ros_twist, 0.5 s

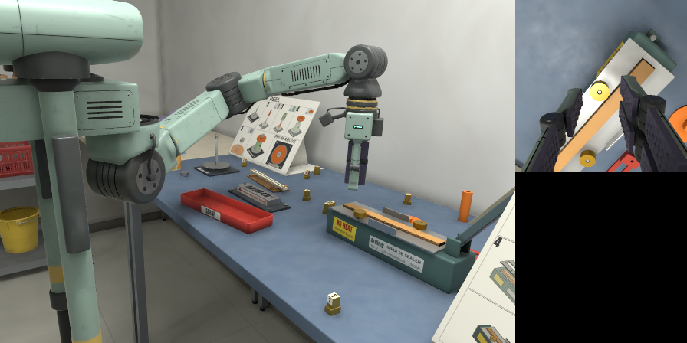R 661 -190 1008, 0 0 -100, 80 60 0, 36. Base. Camera 17 -745 1246, 55 79 -27, 82 -56 2

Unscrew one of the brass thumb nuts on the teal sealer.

twist: {linear: {x: 0.017, y: -0.027, z: -0.087}, angular: {x: 0.00, y: 0.00, z: 0.00}}
gripper: {position: 0.036}
cmd_vel: {linear: {x: 0.000, y: 0.000}, angular: {z: 0.000}}
